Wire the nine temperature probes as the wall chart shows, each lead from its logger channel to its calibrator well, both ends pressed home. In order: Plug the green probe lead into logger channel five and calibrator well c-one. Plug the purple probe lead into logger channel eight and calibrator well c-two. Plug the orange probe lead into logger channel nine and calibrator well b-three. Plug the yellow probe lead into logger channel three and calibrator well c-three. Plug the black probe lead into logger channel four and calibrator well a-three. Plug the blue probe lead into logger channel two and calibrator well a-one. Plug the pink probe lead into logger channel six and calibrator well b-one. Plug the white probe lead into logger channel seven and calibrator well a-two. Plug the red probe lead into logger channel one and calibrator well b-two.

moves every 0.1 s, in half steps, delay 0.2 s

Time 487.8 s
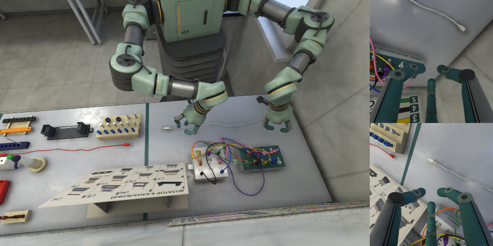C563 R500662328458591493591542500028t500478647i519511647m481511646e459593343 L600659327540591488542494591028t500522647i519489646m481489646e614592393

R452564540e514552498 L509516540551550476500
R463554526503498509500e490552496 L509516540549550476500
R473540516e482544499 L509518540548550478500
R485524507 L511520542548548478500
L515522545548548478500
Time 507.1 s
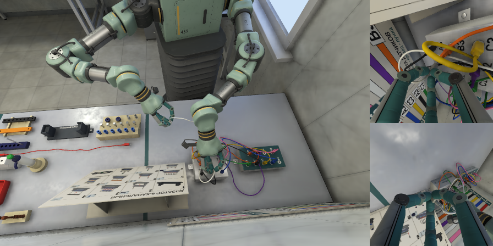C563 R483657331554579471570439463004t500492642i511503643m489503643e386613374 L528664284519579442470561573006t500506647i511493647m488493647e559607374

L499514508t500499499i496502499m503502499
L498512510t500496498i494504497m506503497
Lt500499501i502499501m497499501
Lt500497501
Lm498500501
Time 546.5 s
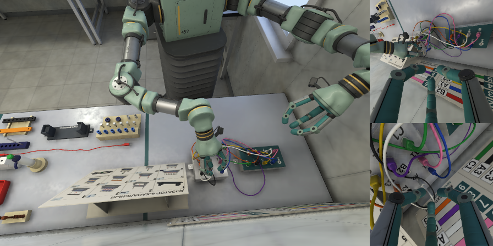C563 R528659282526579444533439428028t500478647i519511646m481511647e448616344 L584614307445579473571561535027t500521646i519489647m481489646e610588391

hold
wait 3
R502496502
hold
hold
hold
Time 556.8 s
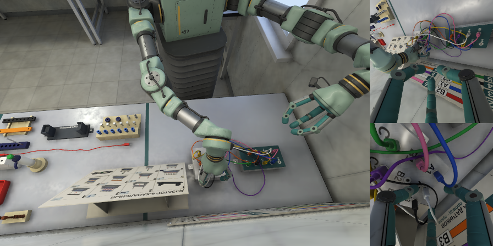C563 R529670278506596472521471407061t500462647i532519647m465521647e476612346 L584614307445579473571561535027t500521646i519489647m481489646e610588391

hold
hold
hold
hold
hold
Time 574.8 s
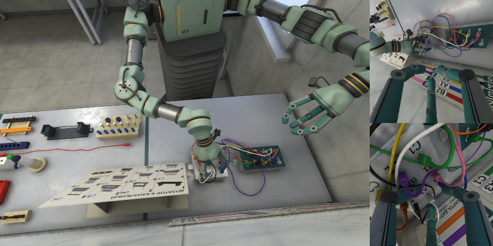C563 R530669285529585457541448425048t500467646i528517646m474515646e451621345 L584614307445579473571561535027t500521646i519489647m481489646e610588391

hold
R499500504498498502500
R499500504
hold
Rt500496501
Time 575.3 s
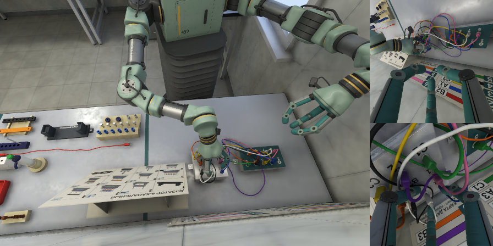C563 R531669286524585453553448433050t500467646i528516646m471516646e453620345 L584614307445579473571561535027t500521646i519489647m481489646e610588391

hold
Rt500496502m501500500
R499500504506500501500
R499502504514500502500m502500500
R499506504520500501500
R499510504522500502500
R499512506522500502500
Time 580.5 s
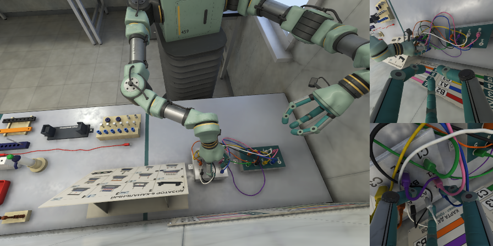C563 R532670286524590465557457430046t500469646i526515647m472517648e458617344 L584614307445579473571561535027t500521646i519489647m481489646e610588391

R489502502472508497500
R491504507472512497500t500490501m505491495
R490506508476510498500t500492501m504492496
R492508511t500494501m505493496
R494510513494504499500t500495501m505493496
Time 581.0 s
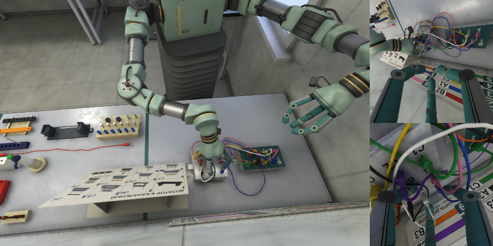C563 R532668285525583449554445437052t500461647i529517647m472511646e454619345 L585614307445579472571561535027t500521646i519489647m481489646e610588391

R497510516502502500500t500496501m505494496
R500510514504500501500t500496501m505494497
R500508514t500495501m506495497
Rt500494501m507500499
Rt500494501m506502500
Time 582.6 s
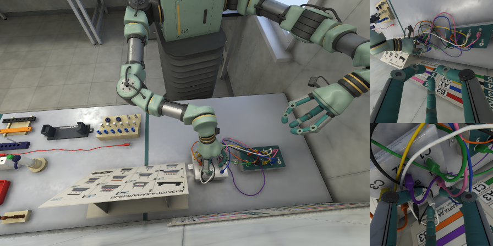C563 R530670287523587456554451432042t500471645i522513644m471515645e454619345 L584614307445579473571561535027t500521646i519489647m481489646e609588390

Rt500491503i508505503m503503501
R507506509502498498500t500490504i503501501m504503501
Rt500488505i500500499
Rt500487505m506503500
R500498502500500500500t500485504m507502499
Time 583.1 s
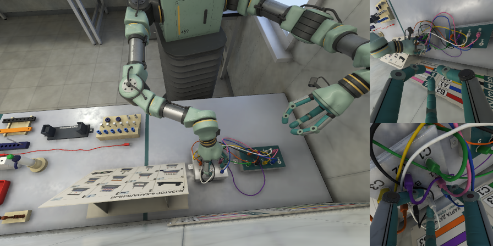C563 R531671287523589461554455429047t500475644i529517647m469515647e456619345 L584614307445579473571561535027t500521646i519489647m481489646e610588391

Rt500484504
Rt500483504m508503498
Rt500484503
Rt500484503m508502498
Rt500484503m509502498
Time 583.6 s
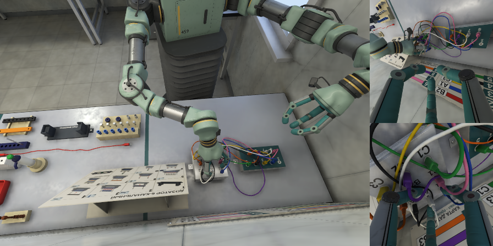C563 R531670286523589461554455429048t500471646i528516646m469516648e456618344 L585614307445579473571561535027t500521646i519489647m481489646e610588391

R497502504t500484504i500500501
R496498501m509502498
R494490499t500483503
R494482499m510502497
R496474501496502497500m506499498
R496466501493504493500t500500499i499499500m500497500
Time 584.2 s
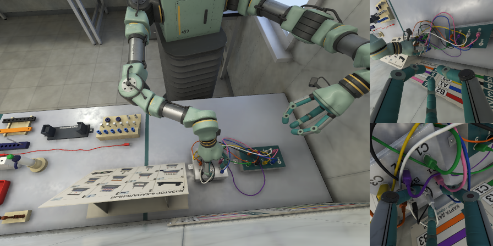C563 R530669286523589461554455429051t500465648i528516647m474519647e455618344 L585614307445579473571561535027t500521646i519489647m481489646e610588391

R493460503486508485500t500518495i487493495m508490497
R490460500483510481500t500530491i476486489m518485491
R486470498483512481500t500531489i471484484m525483485
R483482495487510483500t500500502i506503503m494503503
R487492496492508490500t500491505
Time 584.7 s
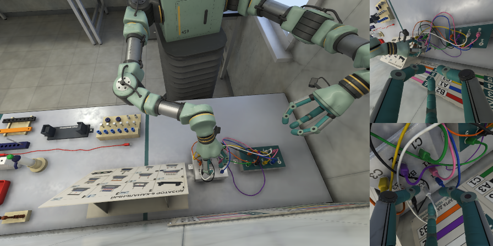C563 R529662285527585454548447430031t500471645i518510643m482510644e450617344 L584614307445579473571561535027t500521646i519489647m481489646e610588391

Rm483511509
Rt500495502
R500498502t500501500i501501501m500500501
Rt500503500i499500501m501500500
Rt500502500
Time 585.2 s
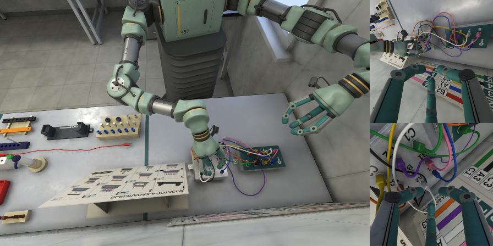C563 R527660284531579447540439431037t500473646i523513646m477513647e445618345 L584614307445579473571561535027t500521646i519489647m481489646e610588391

hold
hold
R500508502498504500500t500501500i499500500
R500520502498510500500t500505498i493496497m507496497
R501528504500512500500t500503500i497498500m503498500
R499524504500510500500t500508500i493496500m507496500
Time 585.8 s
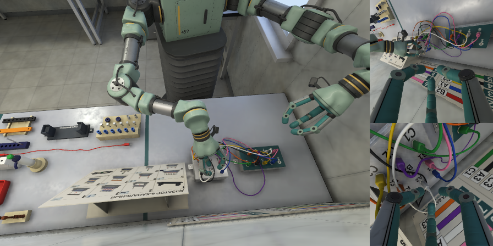C563 R527660283530579447540439431034t500475647i522513647m478513647e446619345 L584614307445579473571561535027t500521646i519489647m481489646e610588391

R499516504t500501500i499499500m501499500
R499510504t500509496i488493494m511493494
Rt500504500i496498500m503498500
Rt500502502i498499502m501499502
Rt500500502i501501503m498501503
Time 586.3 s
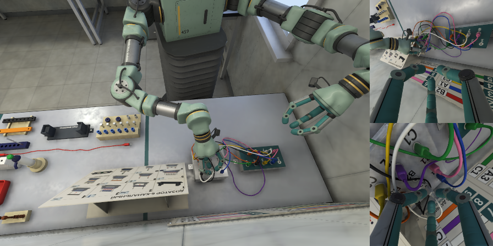C563 R527666284527579445535439429019t500482645i515509645m485509645e447622346 L584614307445579473571561535027t500521646i519489647m481489646e610588391

Rt500503501i498499501m502499501
Rt500505500i496498500m504498500
Rt500505500i496497500
Rt500505500i496497500m504498500
Rt500505500i496497500m504498500
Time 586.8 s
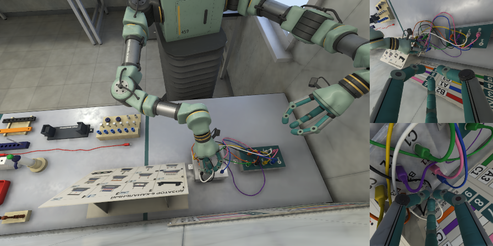C563 R528666284527579445535439429008t500488647i510506647m489506646e447622346 L584614307445579473571561535027t500521646i519489647m481489646e610588391

Rt500505500i495498500m504498500
Rt500502499i497499498m502499499
Rt500506497i491495495m508495496
R498504502t500507496i490495494m509495495
R497512506t500507497i491495495
R497520508t500507497i490494495m509495495
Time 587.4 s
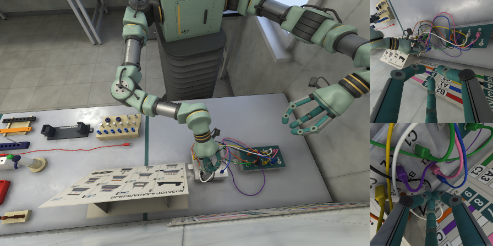C563 R528666284527579445535439429000t500493647i507504647m492504647e447622346 L584614307445579473571561535027t500521646i519489647m481489646e610588391

R497528508t500508496i489493494m510494494
R497536506t500508496i488492493m512492493
R497542504t500504498i492493495m508494496
R497540504
hold
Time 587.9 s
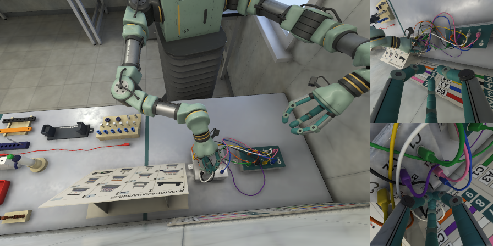C563 R527668284528578444535438430000t500496646i506506647m492506647e447624346 L584614307445579472571561535027t500521646i519489647m481489646e609588390

Rm508492495
Rt500503498i491491495
hold
hold
R497518504504500503500t500501500i495492497m506493497
R499500506500500500500i494493497
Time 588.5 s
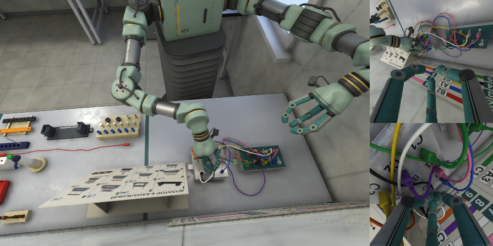C563 R527668285528577443534436431001t500497645i506508647m491509647e446625346 L584614308445579472571561535027t500521646i519489647m481489646e609588390

R499486508t500498500i497494497m504494498
R499474508502498500500t500495500i500496498m501496498
R498462512506496503500t500487500i509502499m493502499
R498454512507492507500t500495501i504501500m498501500
R501456508508488510500t500489501i510505501m491505501
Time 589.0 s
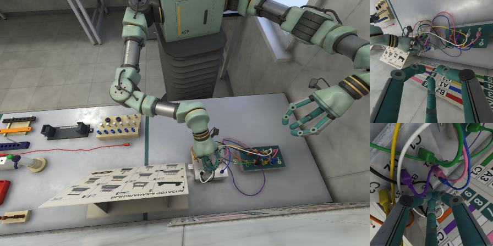C563 R527667285528577443535436431001t500492646i507505646m492505646e445624346 L584615306445579473571561535027t500521646i519489647m481489646e609588390

R508462501512484512500t500496500i505502500m496502500
R514472498514482515500t500490500i509505500m492505500
R523480498516480515500t500498500i503501500m498501500
R529486497517478517500t500492500i508505500m492504500
R533488498519476520500t500497500i503502500m496502500
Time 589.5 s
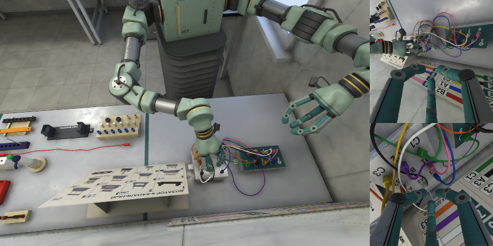C563 R529659286527584453547446431024t500480647i517510646m483510646e448616344 L584614307445579473571561535027t500521646i519489647m481489646e610588391

R533488498517476519500t500492500i507504500m492504500
R531492499517478517500t500497500i503502500m497502500
R527494499514482515500t500492500i507504500m493504500
R520496499510486510500t500497500i503502500m497502500
R512504502505492505500t500492500i507504500m493504500
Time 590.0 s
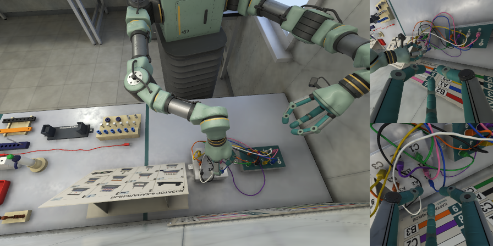C563 R536657285522593470566463434039t500472647i524514646m476514647e463610344 L585614307445579473571561535027t500521646i519489647m481489646e610588391

R506512503502496502500t500497500i503502500m497502500
R501518504t500494500i506503500m495503500
R497522504
R495526503
R497530504i501501500
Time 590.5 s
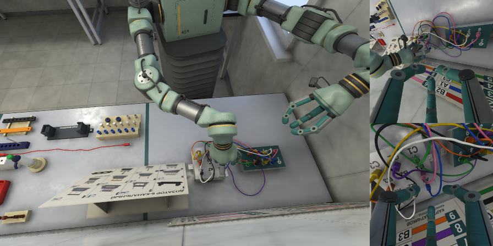C563 R539660285520595474571468437055t500464647i531518647m469518647e472609345 L584614307445579473571561535027t500521646i519489647m481489646e610588391

R498528502
R497528504
R497524504
R497520504
R498516502
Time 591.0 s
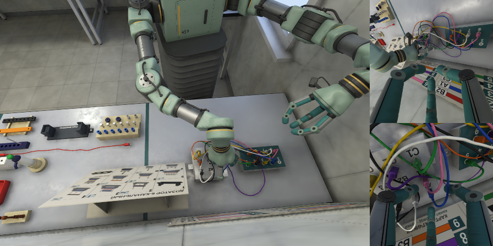C563 R539667285520595474570468437059t500462647i533519647m468519647e472613345 L585614307445579473571561535027t500521646i519489647m481489646e610588391

R497514504
R495510503
R491506503498498502500
R488506500497498504500t500498500
R486504498
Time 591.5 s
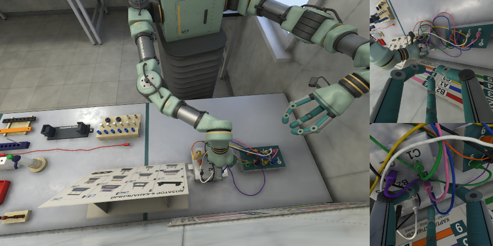C563 R538670285519595474571468437058t500464646i533519647m468519647e472615346 L584614307445579473571561535027t500521646i519489647m481489646e610588391

R482504497497498504500t500496501
R482502499497498504500t500495501
R480502499495498505500t500494502
R482502501t500493502
R480502501497498504500
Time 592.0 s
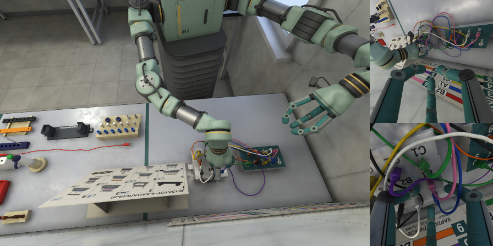C563 R536670285517595473572469438057t500466645i533519647m468519647e471615346 L585614307445579473571561535027t500521646i519489647m481489646e610588391

R479504503497498504500t500492502
R479504503497496506500
R479504503t500492502
R484498501t500492502e498494498
R490492500t500491502
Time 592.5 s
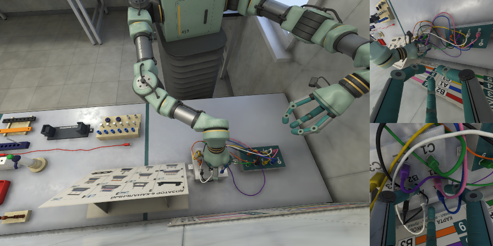C563 R534670285515595471574470440058t500464646i533519647m468519647e468615345 L585614307445579473571561535027t500521646i519489647m481489646e610588391

R496484501
R497482504
R497484504t500497500
Rt500500499
Rt500502499
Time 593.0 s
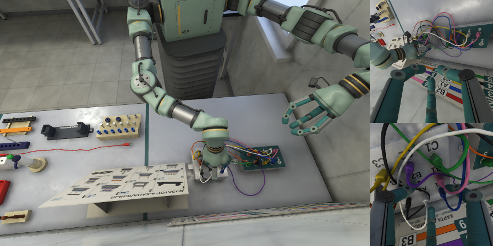C563 R532668284514595471575471441063t500456648i533519647m468519647e467613345 L584614307445579473571561535027t500521646i519489647m481489646e610588391

Rt500503499
Rt500504499
Rt500504499
Rt500503500
R499496504t500502500
hold
R499492504
R497484504
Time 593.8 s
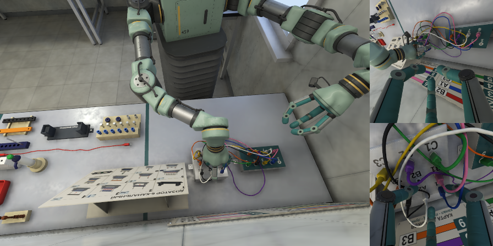C563 R532668284514595471575470441060t500462647i533519647m468519647e467613344 L584614307445579473571561535027t500521646i519489647m481489646e610588391

R497472504
R497462504
R497454504
R498448502
R498444502
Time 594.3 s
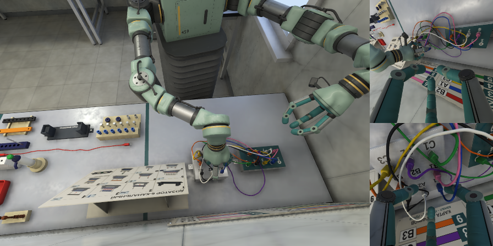C563 R532663285514595471575470441060t500462647i533519647m468519647e467611344 L584614307445579473571561535027t500521646i519489647m481489646e610588391

R497448504
R497454504
R497472504
hold
hold
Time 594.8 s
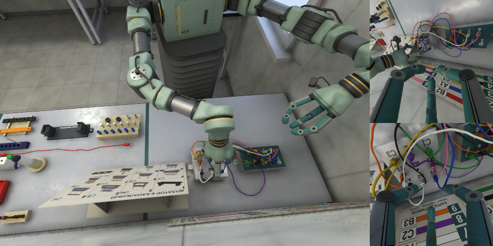C563 R532653284514595471575470441060t500462647i533519647m468519647e467605344 L584614307445579473571561535027t500521646i519489647m481489646e610588391

hold
R493484505502504500500t500507500i494496500m506497500 L497488506
R489470506506510499500t500512500i490494500m510494500 L497478506
R478462510513518498500t500512500i490494500m510494500 L497466506
R467468513521528497500t500508500i493496500m507496500 L495464505
R453476516529538497500t500506498i491495497m508495497 L495466503
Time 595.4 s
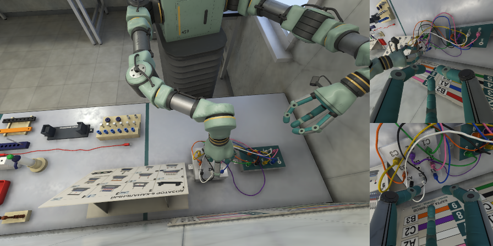C563 R531649285513595473573472437045t500470647i527516647m473515647e467603344 L585612307445579473571561535027t500521646i519489647m481489646e609588391

R442484518533546496500t500503500i497498500m503499500 L495474503
R433492521538552494500t500506498i493496497m507496497
R427498522542556493500t500513495i485491492m516491492 L497492506
R425504524544558493500t500502499i497498499m503498499
R425506526544558493500t500507497i490494496m509494496
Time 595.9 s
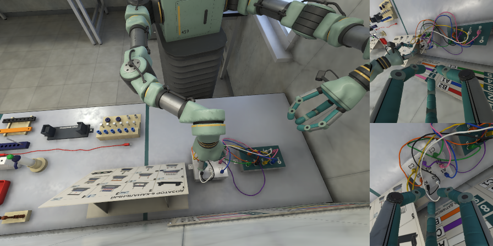C563 R520646289511599492547488413025t500479645i518510645m482510645e464598343 L584607307445579473571561535027t500521646i519489647m481489646e606583389

R427508526544558493500t500493504i509505506m491505506
R425510526544556493500
R427512524539552495500i509505504m491505504
R429512524535546496500
R431512525523530498500
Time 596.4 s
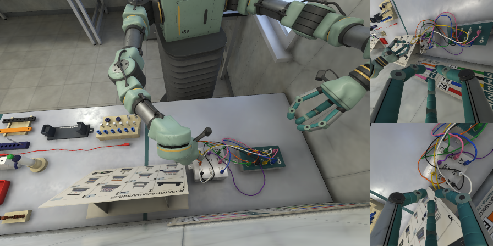C563 R504648294519596519504519402023t500480646i517509646m484509646e456598343 L584607307445579473571561535027t500521646i519489647m481489646e606583389

R434512527513516498500
R445510523
R460508519
hold
R493500507
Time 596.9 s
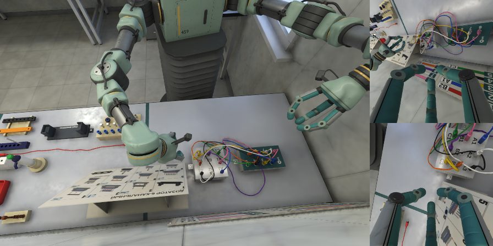C563 R490651299525593528487532406027t500478647i519511646m481511646e440601344 L584606307445579473571561535027t500521646i519489647m481489646e607583389

hold
hold
hold
hold
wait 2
L501498508
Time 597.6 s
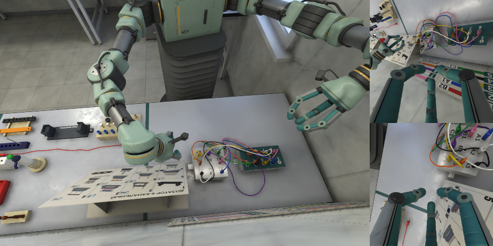C563 R488652299525593528487532406027t500478647i519511646m481511646e437602344 L584607307445579473571561535027t500521646i519489647m481489646e606583389

hold
hold
hold
B500499500
B498491500
B495476500
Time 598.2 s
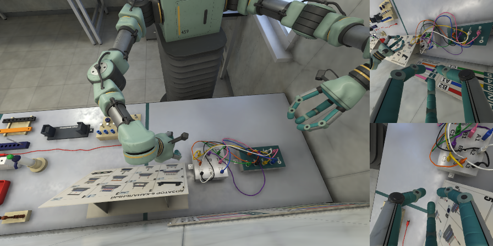C563 R488652299525593528487532406027t500478647i519511646m481511646e437602344 L584607307445579473571561535027t500521646i519489647m481489646e607583390

B492461500
B491454499
B491456499
B493467499
B497483500
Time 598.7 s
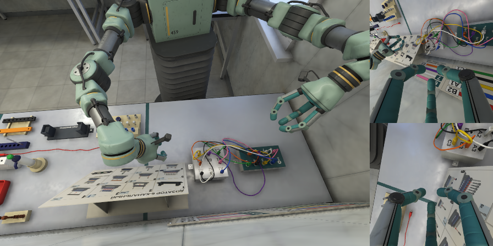C563 R472652298525593528487532406028t500478647i519511646m481511646e423602343 L568606305445579473571561535027t500521646i519489647m481489646e593583388

hold
hold
hold
hold
hold
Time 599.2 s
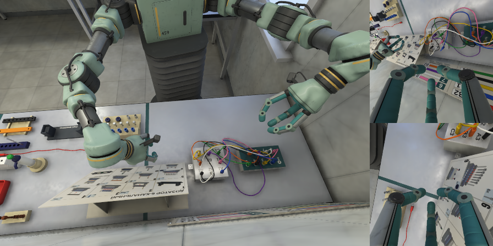C563 R468651297524593528487532406028t500478647i519511646m481511646e416602342 L564607305445579473570562535027t500521646i519489647m481489646e585583388

hold
hold
hold
hold
hold
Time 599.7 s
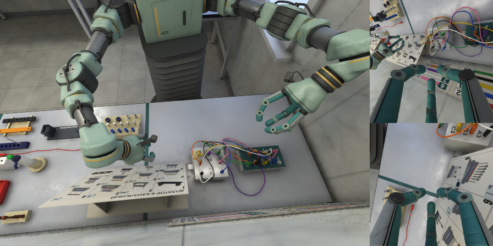C563 R465652297525593528487532406028t500478647i519511646m481511646e415602342 L561606305446579473571561535027t500521646i519489647m481489646e584583387

hold
R493484505500502500500
R485474507502504498500
R463476514508510499500
R442490518514518498500
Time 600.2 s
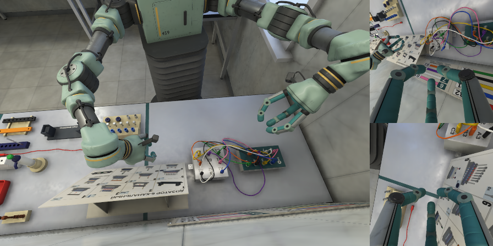C563 R465651297525593528487532406028t500478647i519511646m481511646e415602342 L562607305445579473571561535027t500521646i519489647m481489646e585583387

R419512524521528497500
R404530528527536495500
R391550532531542495500
R385560533536546494500
R384570535536548494500
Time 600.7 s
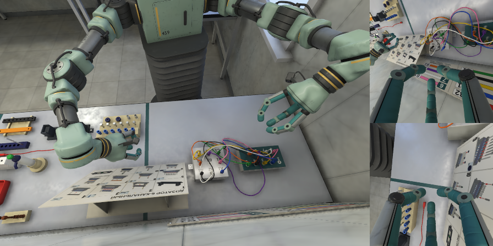C563 R450652302533587535471545416028t500478647i519511646m481511646e403602345 L562607305445579473571561535027t500521646i519489647m481489646e585583387

R393576534536548494500e452574530
R409580533533544496500e471584527
R428578530529538497500e486578524
R451572528521528497500e495560515
R472562524513518498500
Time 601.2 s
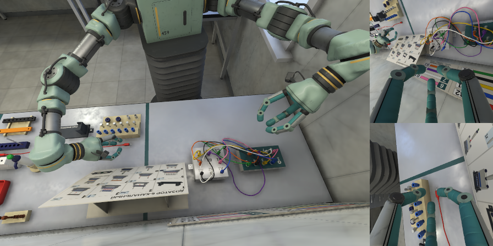C563 R427668309551575542448566446028t500478647i519511646m481511646e388615353 L562606305445579473571561535027t500521646i519489647m481489646e585583387

R491548519
R502532514502502500500
R505516509
hold
hold
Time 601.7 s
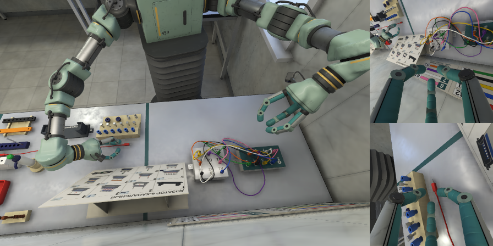C563 R422681312557570543444571458028t500478647i519511646m481511646e386625357 L562607305445579473571561535027t500521646i519489647m481489646e585583387

hold
hold
hold
R503494505
R505494505
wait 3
